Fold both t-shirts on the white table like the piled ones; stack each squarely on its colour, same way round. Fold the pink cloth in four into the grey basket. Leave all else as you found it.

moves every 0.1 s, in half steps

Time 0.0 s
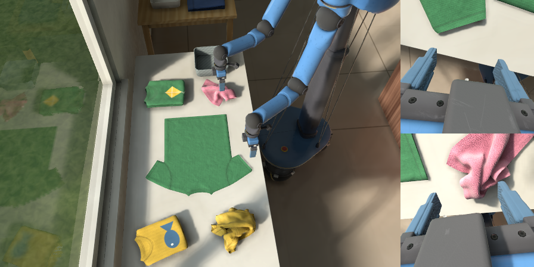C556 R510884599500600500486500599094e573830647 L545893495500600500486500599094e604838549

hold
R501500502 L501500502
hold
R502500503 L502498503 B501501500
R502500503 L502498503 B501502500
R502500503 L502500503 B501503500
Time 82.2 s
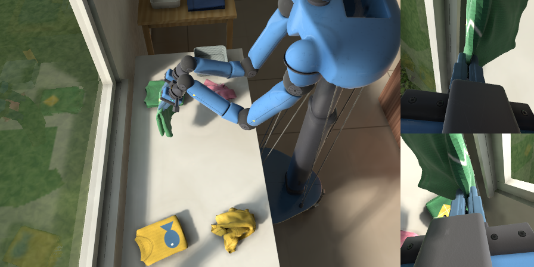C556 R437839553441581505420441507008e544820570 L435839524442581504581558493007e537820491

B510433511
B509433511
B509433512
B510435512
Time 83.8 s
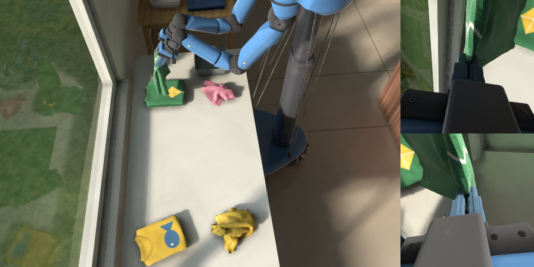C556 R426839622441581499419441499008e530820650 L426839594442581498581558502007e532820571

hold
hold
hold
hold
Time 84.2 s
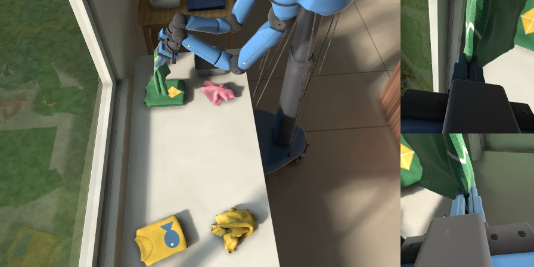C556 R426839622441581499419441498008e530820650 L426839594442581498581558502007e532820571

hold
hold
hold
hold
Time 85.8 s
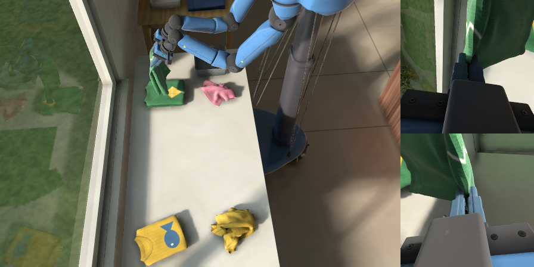C556 R417841623439579499421439499008e526818650 L418841594439579498579561501007e527818572

R426516504501502509500 L424516505500502507500
R435516504 L431516506501500509500
R442516504501500506500 L441514502501500509500
R451516503501500509500 L450516502501502506500
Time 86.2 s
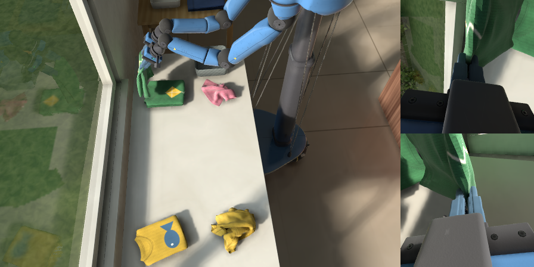C556 R402845624435576500424435499008e517812648 L403845595435576499576565501007e518811573

R455518503 L454518501501502506500
R457520502500500504500 L457520502501500506500
R461524500500500504500 L462524502500500504500
R465528500500498504500 L463528501500500504500
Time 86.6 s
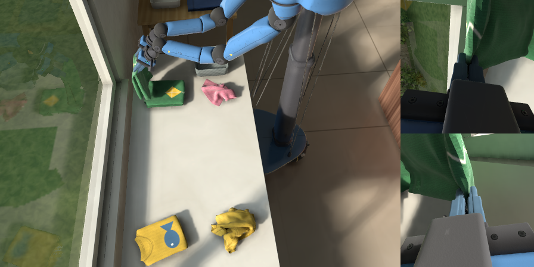C556 R393850624432574500426432500008e510807647 L394850595433574500574567500007e511805574

R469530499500498504500 L469530499500500504500
R479528501500500504500 L481528500500500504500
R491528501500500504500 L493528500500500504500
R503528501 L503528501500498504500
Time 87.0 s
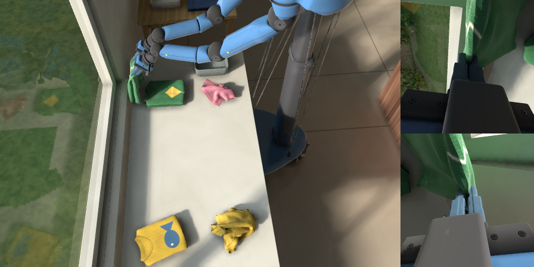C556 R389857624431572499428431499008e506803647 L390857595431572499572569501007e507801575

R512526500500500504500 L509528499
R516526500 L516528500499500503500
R519524500 L521524499
R525518499501500502500 L526518501501500502500
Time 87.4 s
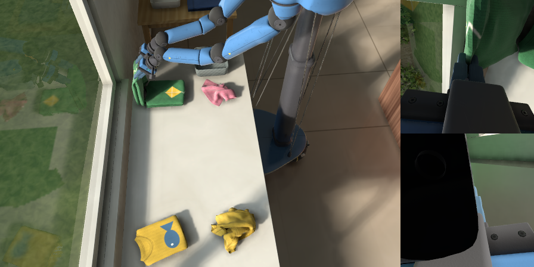C556 R393863624429571500429429500008e509805647 L393863595429571499571571501007e509803575

R534516499 L532514500
R541514499499498503500 L541514499499500503500
R544512500500498504500 L544512500
R542514501 L543514502500500504500
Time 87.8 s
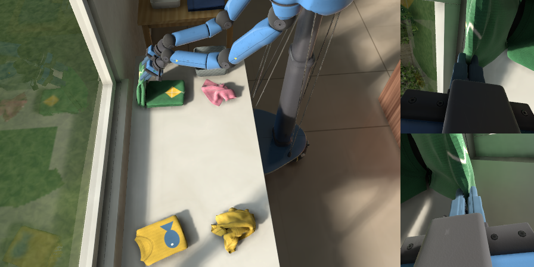C556 R402866624428569499431428499008e518813649 L402866595428570499570572500007e518811573

R540518502500500504500 L540518502
R539524500500500504500 L539524500500500504500
R538526501500500504500 L538526498500500507500
R538528501501500506500 L538530498500500507500
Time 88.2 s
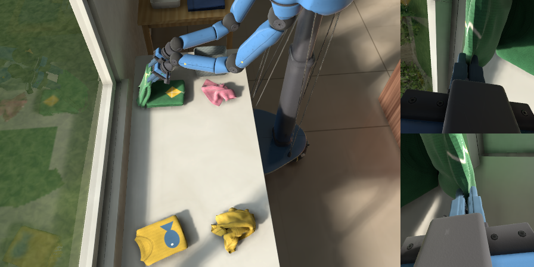C556 R409871624426568499432426499008e527819651 L410871595426567499567574500007e528818572

R539530500500500507500 L538530501501500506500
R539530500501500509500 L539530500501500506500
R535528500500500507500 L537528499500500507500
R521518499500500504500 L522518501
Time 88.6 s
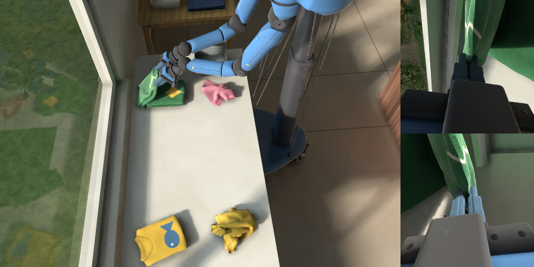C556 R418878624423564499436423500008e536823652 L418878595423563499563577500007e537823570

L507506500
R500500500
hold
hold
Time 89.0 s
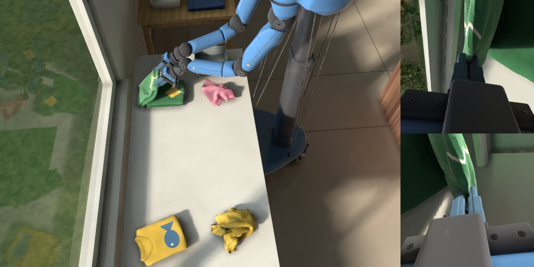C556 R418878624423563499437423500008e536824653 L419878595423563499563577500007e538823570

hold
hold
hold
R500498500
hold
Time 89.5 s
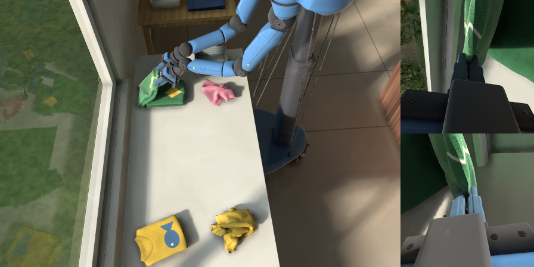C556 R418878624423563499437423500008e536824653 L419878595423563499563577500007e538823570

hold
hold
hold
R518512499500500504500 L515512498499498503500
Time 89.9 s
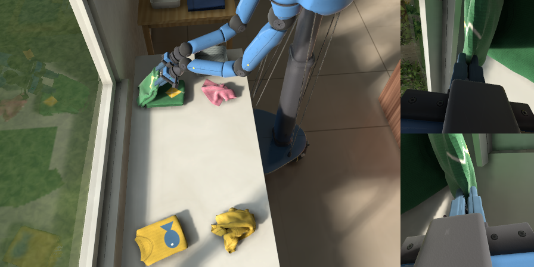C556 R418878624422563499437422500008e536824653 L419878595422563499563578501007e538823570

R533526497 L530526496500498504500
R538532498501498506500 L537532497500500504500
R535530500500498507500 L538530498501500506500
R537534499499500505500 L537532499501500506500
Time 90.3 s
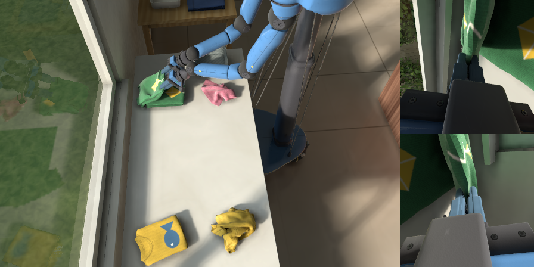C556 R427885623420560499440420499008e543826654 L427886595420560499560580501007e544825568

R535534500500500504500 L535534500500500504500
R532532500500500504500 L533534501499500503500
R532532500500500504500 L532532500500500504500
R532532500500500504500 L532532500500500504500
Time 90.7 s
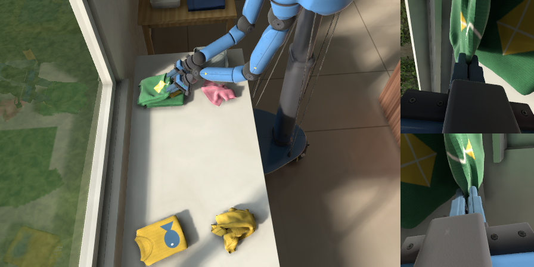C556 R434893623418558499442418499008e548827655 L434893595418558499558582501007e549827567

R532530502500500504500 L532528500500500504500
R529526502500500504500 L530526499500500504500
R528524500500500504500 L530526499499500503500
R528522500500500504500 L525522499499500503500
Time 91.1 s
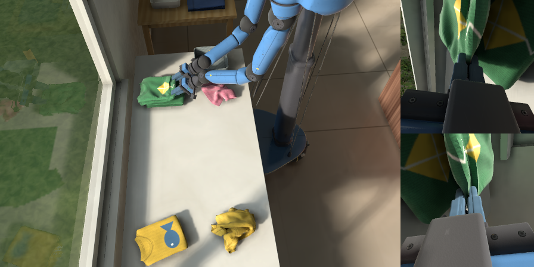C556 R440899623417555499445417500008e551828656 L440899595417556499556583501007e553828566

R526520501500500504500 L525520499500500504500
R523518500500500504500 L525520499500500504500
R523518500500500504500 L523518500500500504500
R522516501500500504500 L522516501500500504500
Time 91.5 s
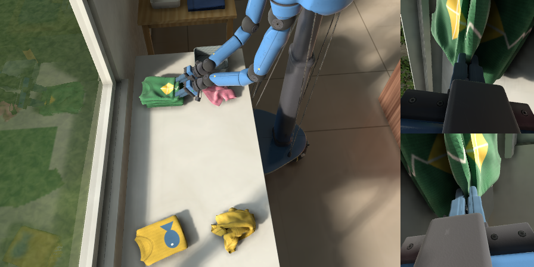C556 R445903623415553499447415500008e554829657 L445903595415553499553585501007e555829566

R519512500500500504500 L519514500500500504500
R512508500 L512508500
hold
hold
hold
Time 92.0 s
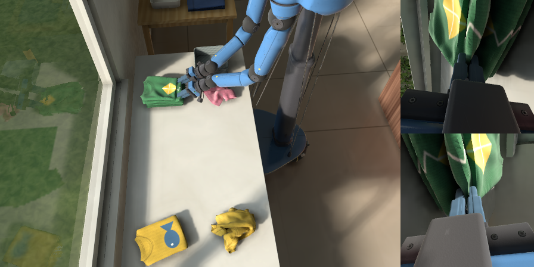C556 R447905624414552499448414500008e555829657 L447905595414552499552586501007e556829566

hold
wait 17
R504498500 L506500499
R506498499 L512500497
R511500498 L517498497
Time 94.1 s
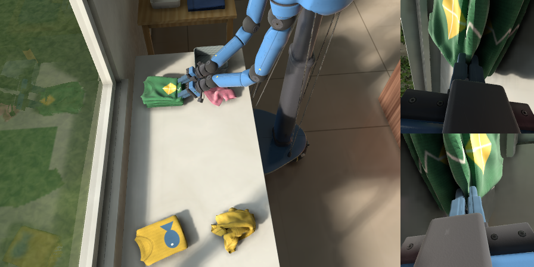C556 R448905623414552499448414500008e555829657 L449905595414552499552586501007e557829565

R511498498 L517498497
R511498498 L517500497
R508500498 L514500496
L508498498
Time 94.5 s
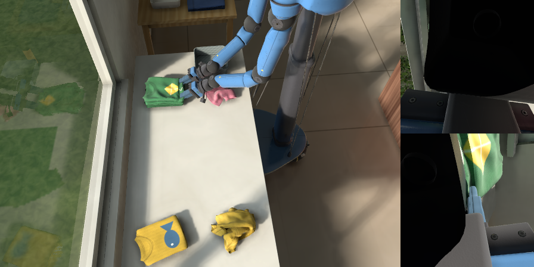C556 R450905623414552499448414500008e557829658 L452905594414552499552586501007e561830564

hold
hold
hold
hold
R498496501500500500510 L498498501498500501505
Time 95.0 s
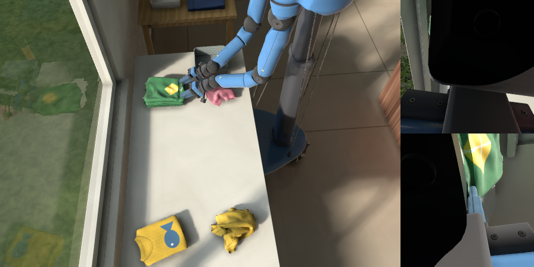C556 R450905623414552499448414500008e557829658 L452905594414552499552586501007e561830563

R496494500500500500508 L496494500498500501509
R496494500 L496494500
R498494501501500502508 L498494501500500500517
R500494500 L498494501
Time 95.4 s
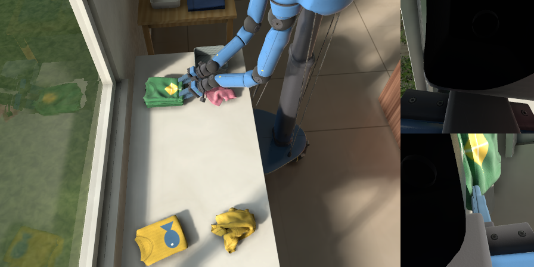C556 R450904623414551499449414499017e557829658 L451904595414552499552586500024e561830564

R500494500 L500496500
R507496500 L507496500
R517498502 L517496502
R528496500 L529496502
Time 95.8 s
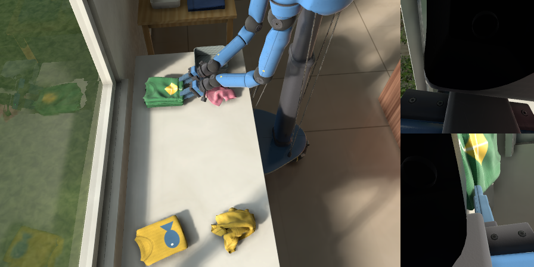C556 R451903623414551499449414499023e559830659 L453903595414552499552586500024e563830563

R537496499 L537496499
R541496499 L539496500
R539496500499500498500 L537494499
R532492502499502494500 L530492496500498493500
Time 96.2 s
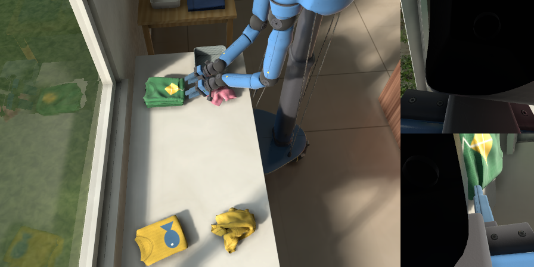C556 R460902623415552499448415500023e566830663 L462902594415552499552585500024e569830559

R524488502500500488500 L526490494501498486500
R523482500500500481500 L522480494502500483500
R522474498499500479500 L523474491500500481500
R521464497499500479500 L522466490499500479500
